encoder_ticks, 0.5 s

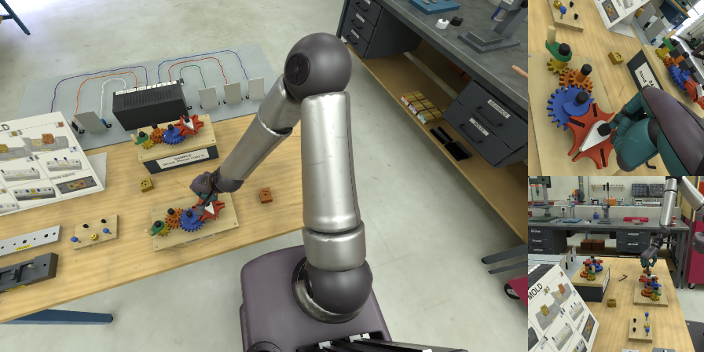R joints -2 47 34 122 20 -18 -52, 406 274 106, 0 0 -100, 63 77 0, 0, tips 21 44 81, 16 56 127, 6 43 75, -10 40 66, -23 39 60. Torso joints 764. Base. Camera 11 143 836, 53 -9 -85, -17 -99 0
2030,2580,2438,3434,2273,1846,1454,0,21,44,81,16,56,127,6,43,75,-10,40,66,-23,39,60,764,0,0,2048

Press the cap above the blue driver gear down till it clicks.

1987,2554,2428,3435,2310,1850,1461,0,22,45,81,17,48,125,6,43,75,-10,40,66,-23,39,60,765,0,0,2048
